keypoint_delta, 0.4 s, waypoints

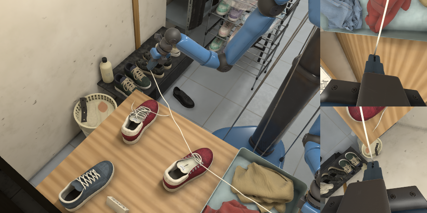R -32 1021 993, -46 89 1, -77 -40 -51, 3. L 507 1010 219, -13 88 -46, 74 40 55, 3. Base. Camera 2039, 1 81 59, 100 -2 0

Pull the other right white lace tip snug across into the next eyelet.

R463489493491496493500499495 L534497466494498496501501501 B500500500
